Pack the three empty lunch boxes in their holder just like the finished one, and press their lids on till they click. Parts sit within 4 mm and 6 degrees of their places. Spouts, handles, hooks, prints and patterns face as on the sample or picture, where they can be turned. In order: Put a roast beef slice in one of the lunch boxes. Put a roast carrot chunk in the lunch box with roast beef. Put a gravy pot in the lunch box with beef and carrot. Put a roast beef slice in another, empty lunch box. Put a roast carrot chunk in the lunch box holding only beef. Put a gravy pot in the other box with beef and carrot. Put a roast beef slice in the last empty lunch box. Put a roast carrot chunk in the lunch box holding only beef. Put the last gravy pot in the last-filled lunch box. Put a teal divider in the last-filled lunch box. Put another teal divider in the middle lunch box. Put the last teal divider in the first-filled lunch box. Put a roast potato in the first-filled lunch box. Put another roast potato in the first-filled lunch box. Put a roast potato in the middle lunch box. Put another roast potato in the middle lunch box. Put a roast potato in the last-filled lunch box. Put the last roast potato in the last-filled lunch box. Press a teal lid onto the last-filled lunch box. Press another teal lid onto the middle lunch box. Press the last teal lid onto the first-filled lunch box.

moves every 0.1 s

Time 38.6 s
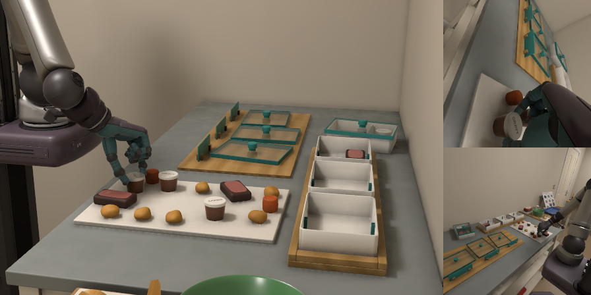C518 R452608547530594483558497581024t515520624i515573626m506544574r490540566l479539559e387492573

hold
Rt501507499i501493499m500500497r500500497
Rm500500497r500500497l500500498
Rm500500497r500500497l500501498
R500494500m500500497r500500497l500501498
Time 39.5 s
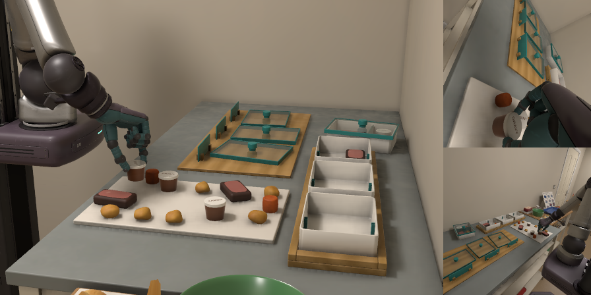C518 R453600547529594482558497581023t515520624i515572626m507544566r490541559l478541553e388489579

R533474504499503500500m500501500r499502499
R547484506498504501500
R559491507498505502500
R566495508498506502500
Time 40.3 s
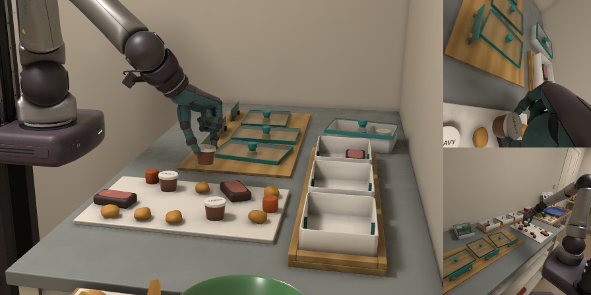C518 R492593551523594475568503573023t515520624i515572626m507545566r490542558l478541553e400491577

R570496513497507502500
R569496516496508503500
R569495518496509503500
R568495520496509503500
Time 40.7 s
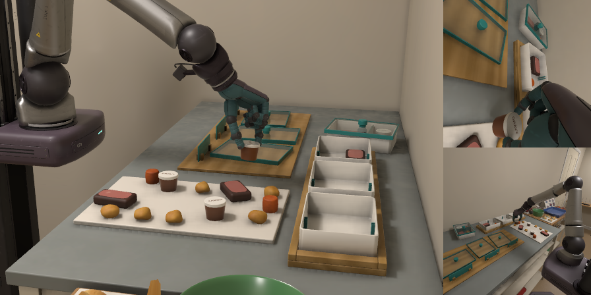C518 R515592555516594470574509566023t515520624i515572626m507545566r490542558l478541553e416494576

R568495521496509503500
R567496521497509502500
R567497520499510499500
R567498519501510497500
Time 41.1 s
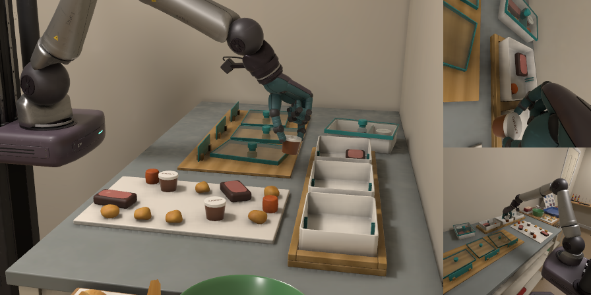C518 R538591562511594466581512558023t515520624i515572626m507545566r490542558l478541553e433500581

R566499518503510494500
R565499518504509493500
R564500518504509492500
R557502516504508492500
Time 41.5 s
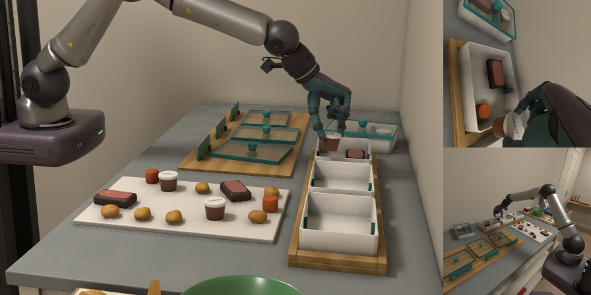C518 R558591567513594469587504550023t515520624i515572626m507545566r490542558l478541553e448510585

R547505513503507493500
R533510509502505494500
R520516505
R510520502
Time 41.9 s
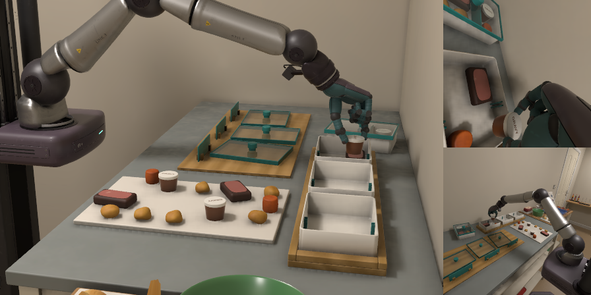C518 R572595571517594470590497544023t515520624i515572626m507545566r490542558l478541553e457518588

R503520501
R500516500
hold
hold
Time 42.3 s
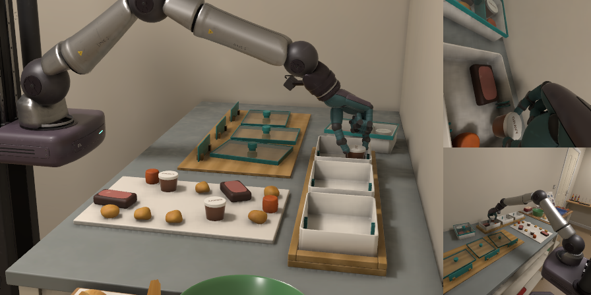C518 R573600571518594470590497544023t515520624i515572626m507545566r490542558l478541553e459521587

hold
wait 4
R498498500
hold
hold
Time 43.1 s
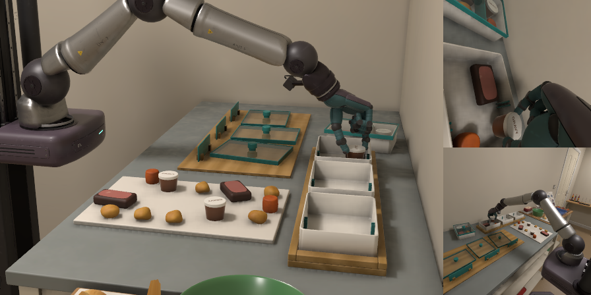C518 R573600571518594470590497544023t515520624i515572626m507545566r490542558l478541553e458521587

hold
hold
R499505499
R499510499499500500500
R498514500
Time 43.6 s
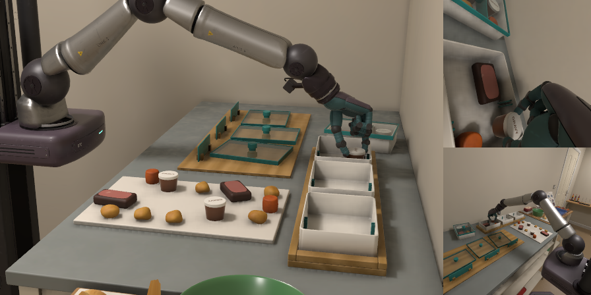C518 R573602571518594470590497544023t515520624i515572626m507545566r490542558l478541553e459521587

R498514500
R499512500
R499510499t501505499i500495499
Rt500502500i500498500
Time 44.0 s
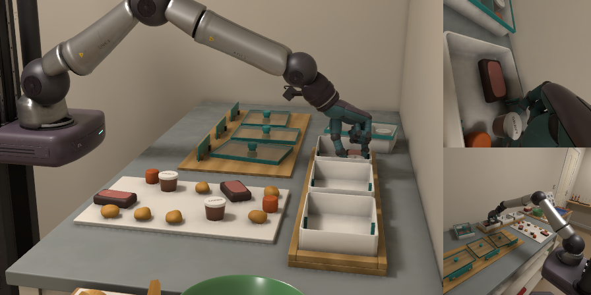C518 R573606571518594470590497544023t515520624i515572626m507545566r490542558l478541553e460523586

R498503499t500499500i500501500
Rt500497500i501503500
R497499500t500497500i501503500
R497491501i500502500
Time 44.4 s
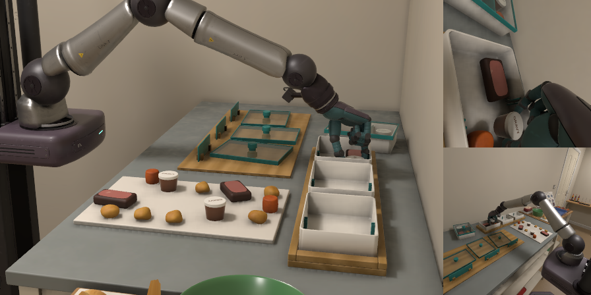C518 R572607571518594470590497544028t515517624i516575626m507545566r490542558l478541553e460523586

R497481503t500499500i500502500m500500502r500500502l500500501
R497477504i499501500m500499505
R497477504m500500506r501497504l501497503
R498479502m500499505r500498504l501498504
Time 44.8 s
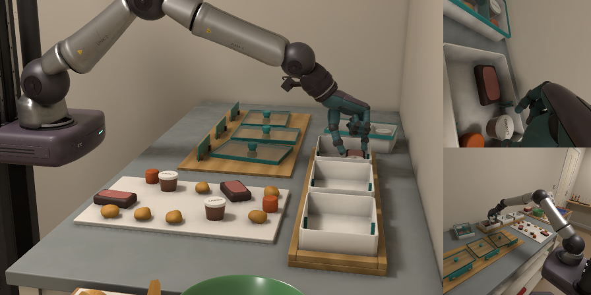C518 R572600572518594470590497544028t515517624i515577626m507544571r490541561l478540555e458520588

R498480501m500500504r500500503l500500503
R499485500r500500502l500500503
Rr500500502
R499497499r500500502l501499502
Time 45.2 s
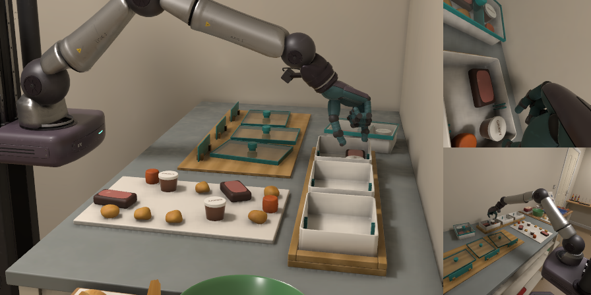C518 R572596573518594470590497544028t515517624i515577626m507544574r490540564l478539559e457518588

Rr500500502
hold
hold
B500497500
B500488500
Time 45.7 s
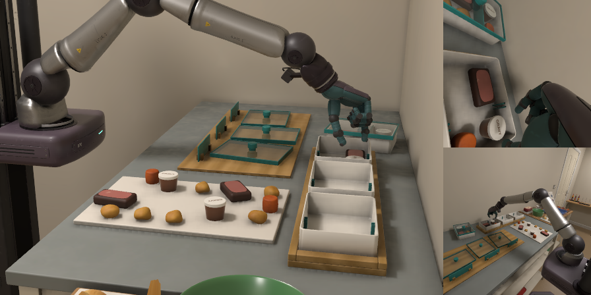C518 R572596572518594469590497544028t515517624i515577626m507544574r490540566l479539560e457518588

B500475500
B499463499
B499452499
B500444499
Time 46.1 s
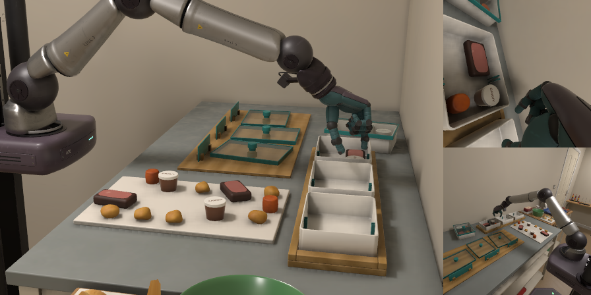C518 R567596554518594469590497544028t515517624i515577626m507544574r490540566l479539560e453518573

B500439500
B500437500
B499438499
B499441499
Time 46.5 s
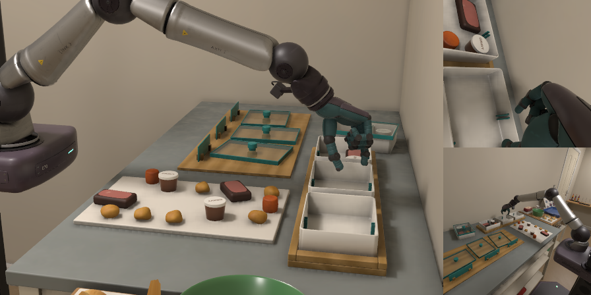C518 R561596527518594470590497544028t515517624i515577626m507544574r490540566l479539560e447518547

B500448499
B500456500
B500467500
B500479500
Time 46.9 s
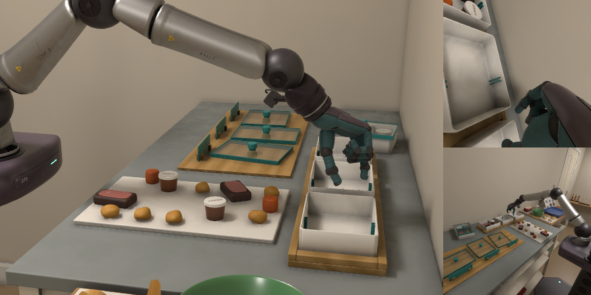C518 R557596510518594470590497544028t515517624i515577626m507544574r490540566l479539560e442518528

hold
hold
hold
hold
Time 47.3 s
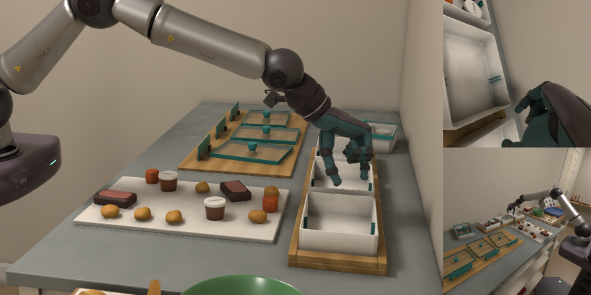C518 R557596510518594469590497544028t515517624i515577626m507544574r490540566l479539560e442518526

hold
hold
hold
hold
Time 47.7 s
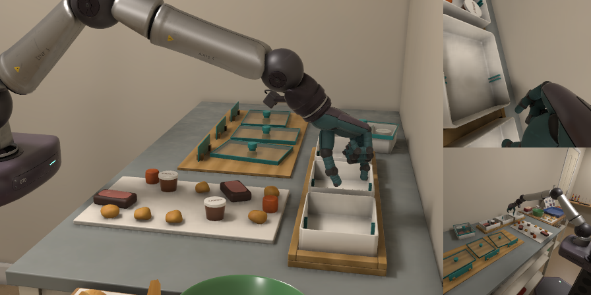C518 R557596510518594469590497543028t515517624i515577626m507544574r490540566l479539560e442518526

R494499502500496500500t500494500i500505500
R487499505499492500500t500483500i500517500
R479499510499486499500t500479500i500521500
R473499514498481499500
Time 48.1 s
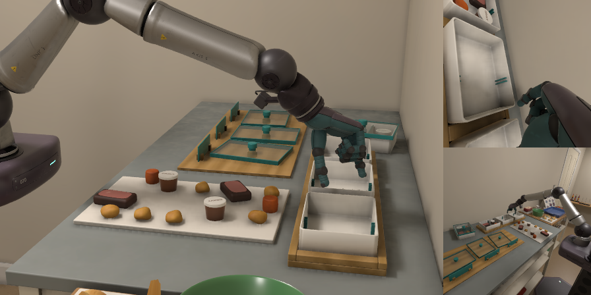C518 R553596512521593470585497553055t515499625i515596626m507544574r490540566l479539560e439516523

R468499516498477499500
R467499517498475499500
R466499517498475498500
R466499517498475498500
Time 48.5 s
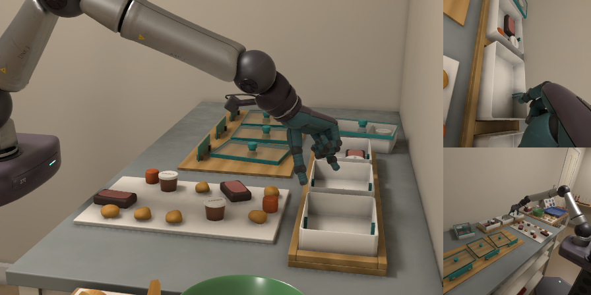C518 R544596517529592474570498572061t515495624i515599626m507544574r490540566l479539560e431512514

R466499517498475498500
R466499517499475498500
R467499516499476498500
R466500516499476498500
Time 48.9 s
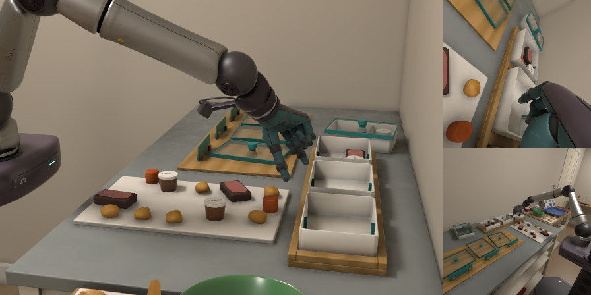C518 R532596524539591483543499590061t515495624i515599626m507544574r490540566l479539560e423511505

R466500516499475498500
R466500516499475498500
R467499516499475498500
R467499516500476498500
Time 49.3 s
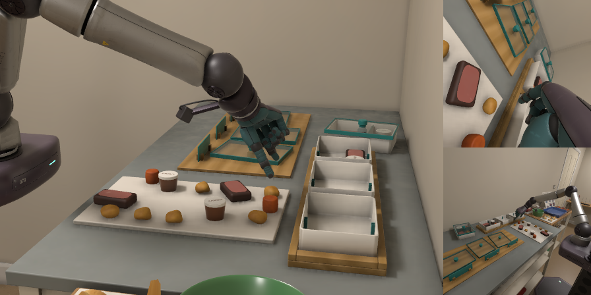C518 R522596529544589492519499598061t515495624i515599626m507544574r490540566l479539560e417511499

R467499517500476498500
R467500516500476498500
R468501516500476497500
R470503515500477497500
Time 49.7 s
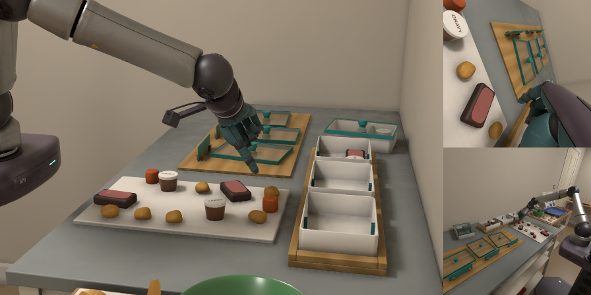C518 R510596536548588506488500599061t515495624i515599626m507544574r490540566l479539560e413512495

R474509513500480498500e499506493
R480515510500484499500e503508494
R486519506500490500500
R492520503501494500500
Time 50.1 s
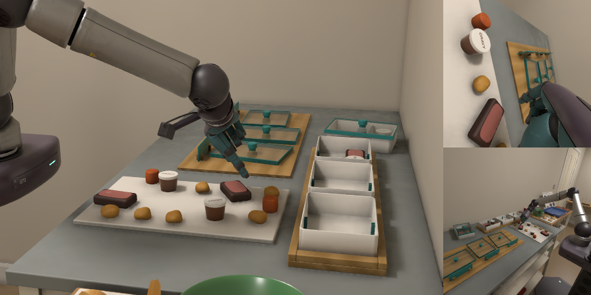C518 R504601539547587514471500596061t515495624i515599626m507544574r490540566l479539560e413514493

R496514502
hold
hold
R499500500
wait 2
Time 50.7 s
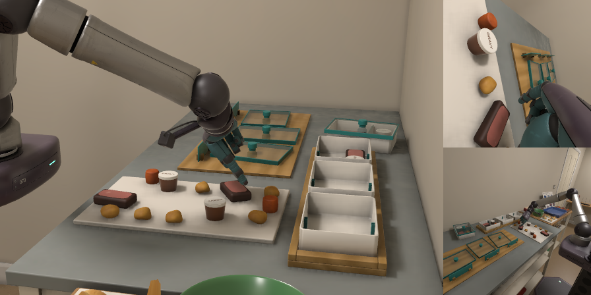C518 R504604539547587516469499595061t515495624i515599626m507544574r490540566l479539560e414517491

hold
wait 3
R500507501499501499500
R500515501
R500521501
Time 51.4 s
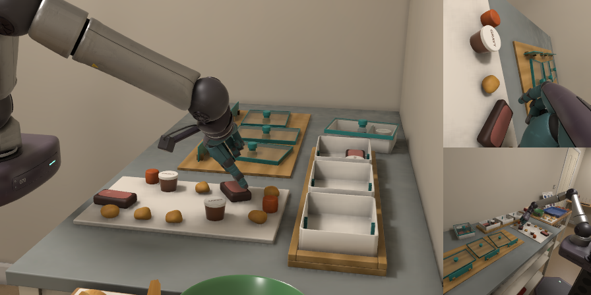C518 R504606540547587515470500595061t515495624i515599626m507544574r490540566l479539560e415517491

R499522500t500506500i500495500
R499519500i500490500
R499514500t500506500
R499508501t500506500i500498499
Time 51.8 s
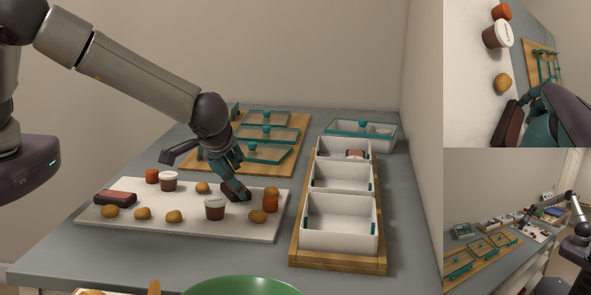C518 R504613540548587515470500595052t515500624i515591626m507544574r490540566l479539560e417521489

Ri500501500
Ri501499501m500500497r500500498l500500498
Rt501506501i501494501r500500497l500500497
Rm500500497
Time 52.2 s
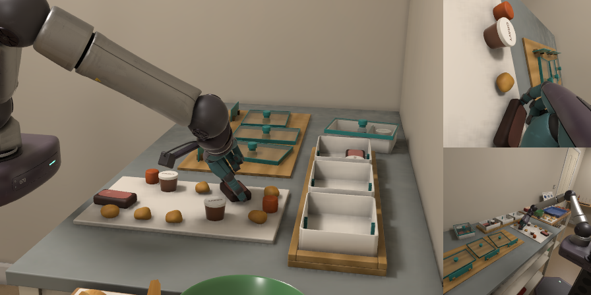C518 R504613540548587515470500595050t515503624i515591626m507544571r490540563l479539557e417521489

Ri500494500m500500497r500500497l500501498
Ri500496500r500501498
Rm500500498l500501498
R500494500t501505500i500496500
R500484500
R502475500500501499500
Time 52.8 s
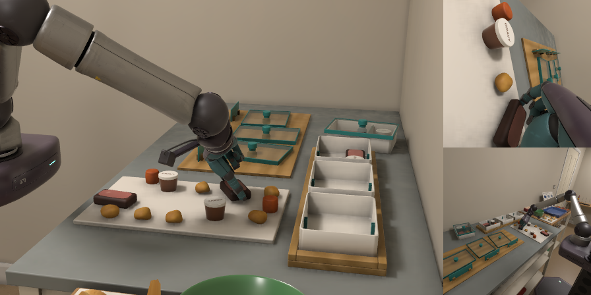C518 R504612540548587514470501595048t516504625i515590625m507544569r490541561l478540555e417521489

R504471500
R512473501500503500500
R523477502500505500500
R537480503500509500500
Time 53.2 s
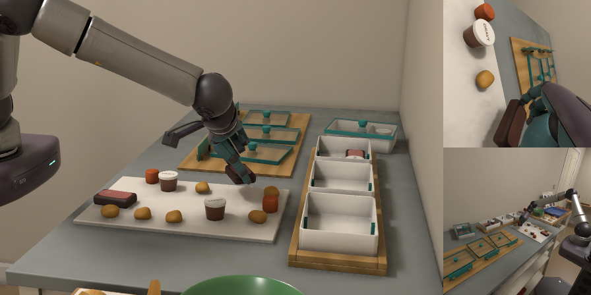C518 R508603540548587513473501596048t516504624i515590625m507544568r490541561l478540555e416517492

R550481503500512500500
R559483504500515500500t500504500i500495500r500500499
R565487505500516500500
R567492506500516500500
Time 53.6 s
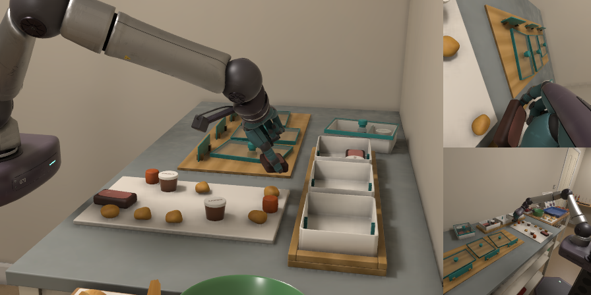C518 R527598540549587506488500599047t516504624i515589625m507544568r490541560l478540555e426520498

R568496506500517500500
R568498505500517499500
R567499505500517499500
R562500504500515499500
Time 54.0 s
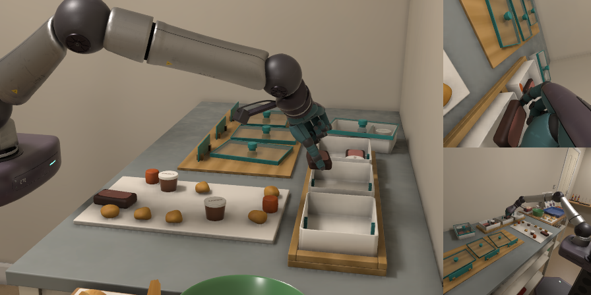C518 R550597542549587496507500600047t516505624i515589625m507544568r490541560l478540555e441528508

R553501504500513499500
R539503503500510499500
R524507502i500498500r500500501
R512509500499503499500t499503500l501500501
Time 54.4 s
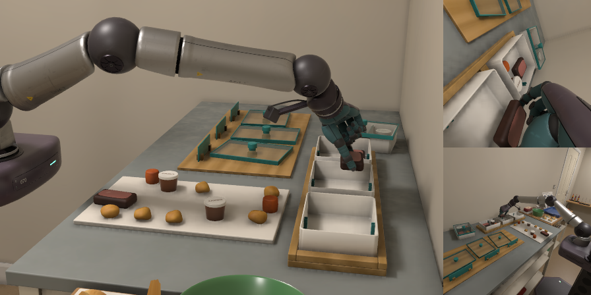C518 R564598543548587491519500598047t516505624i515589625m507544568r490541560l478540555e451538517

Ri500499500m500500501
Rt499502500m500500502r500500501l501500502
Rr500500502
Rm500500502
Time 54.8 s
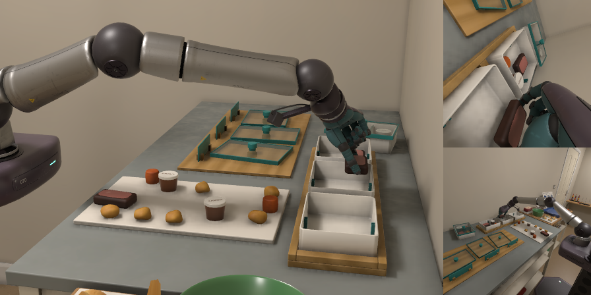C518 R566600543549587489520500598047t515505624i515590625m507544570r490541563l479540557e452539518

Ri500499500l500499501
R499500499t500501500r500499501
R499508499501501500500
R498517498m500500501
R498525498
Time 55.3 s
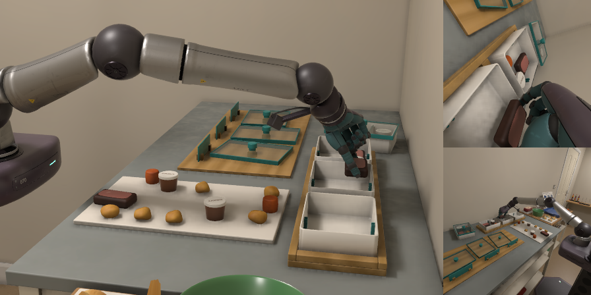C518 R567602542548587490521500598047t515505624i515590625m507544571r490540564l479539557e452540518

R498527498l500500501
R498524499
R499518500
R499511500t500501500i500499500l500500499
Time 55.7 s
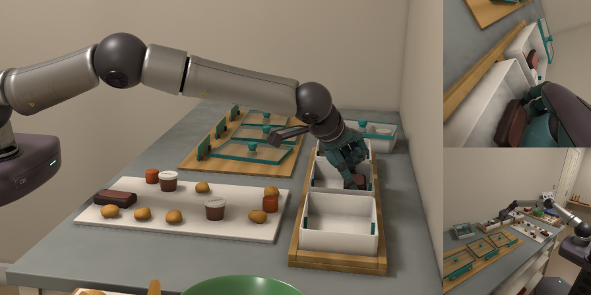C518 R566611542548587490521500598047t515505624i515590625m507544572r490540564l479539558e453544516

Rt500499500i500501500l500500499
Rt500497500i500503500
Rt500494500i500505500
Rm500500501r500500501l500500501
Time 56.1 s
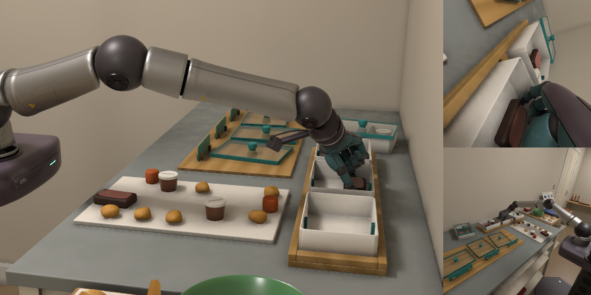C518 R566612542548587490521500598052t515502624i515593625m507544572r490540564l478539557e453545516

Rt500497500r500500502
Rm500500502l501500502
hold
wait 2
R498498499502500499500i500500501
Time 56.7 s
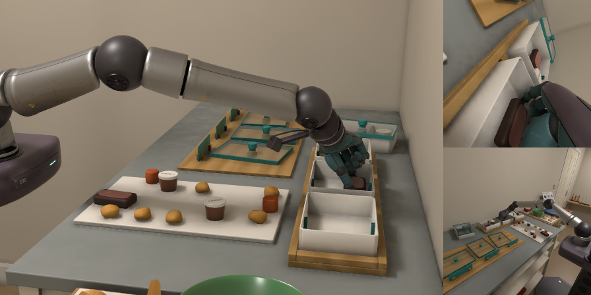C518 R566612542548587490521500598056t515499624i515595625m507544574r490540566l479539559e453545516

R498496499505500498500
R498494498511500497500
R498493498517500496500i500499500
R498492497521500496500
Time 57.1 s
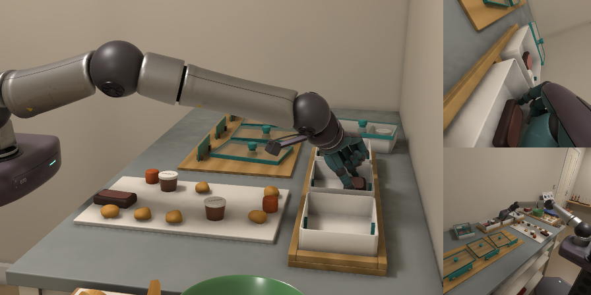C518 R566611542551586501521486597055t515499624i515595626m507544574r490540566l479539559e452546512

R498491498522500495500
R499491498523500495500
R499490499522500495500
R499483497516500497500
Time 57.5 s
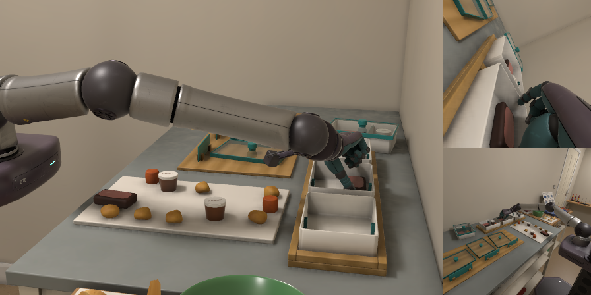C518 R566607542556580522520461590056t515499624i515595626m507544574r490540566l479539559e449554504

R499475496
R498468495
R497467495t500507500i500496500
R494470497499500500500t500513500i500490500
